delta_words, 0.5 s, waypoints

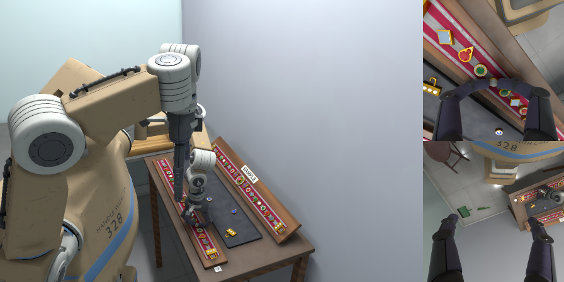R -53 407 592, 0 100 0, 4 0 100, 126, tips 0 -74 146, 0 74 147. L -38 927 984, 0 100 1, -95 0 30, 12, tips 0 14 128, 0 -14 129. Base. Camera 947, 1 49 87, 100 -2 0

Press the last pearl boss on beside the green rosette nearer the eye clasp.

R away 1 tipaway 0 L right 6 up 12 near 2 cw 1 open 22t500516501i500485501 B500500500
